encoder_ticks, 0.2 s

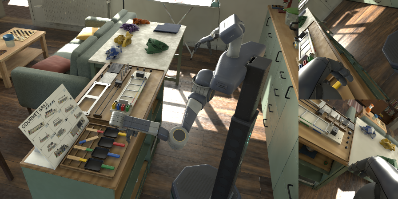R joints 95 77 -50 111 90 -95 1, 360 -400 302, 0 0 -100, 99 17 0, 96, tips 15 -12 123, 21 106 124, 4 106 125, -13 107 122, -28 104 102. L joints 90 69 -72 69 100 -107 -98, 337 487 121, 0 0 -100, -17 99 0, 43, tips 15 -18 124, 24 -76 126, 6 -76 125, -10 -40 66, -22 -39 60. Torso joints 609. Base. Camera -350 1342 1154, 46 -68 -58, -82 -58 3
3131,2922,1484,3312,3072,963,2062,96,15,-12,123,21,106,124,4,106,125,-13,107,122,-28,104,102,3074,2830,1233,2837,3190,835,933,43,15,-18,124,24,-76,126,6,-76,125,-10,-40,66,-22,-39,60,609,0,0,2048

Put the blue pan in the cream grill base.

3133,2923,1485,3313,3074,961,2063,96,15,-12,123,21,106,124,4,106,125,-13,107,122,-28,104,102,3075,2830,1233,2838,3191,834,932,43,15,-18,124,24,-76,126,6,-76,125,-10,-40,66,-21,-39,60,609,48,8,2085
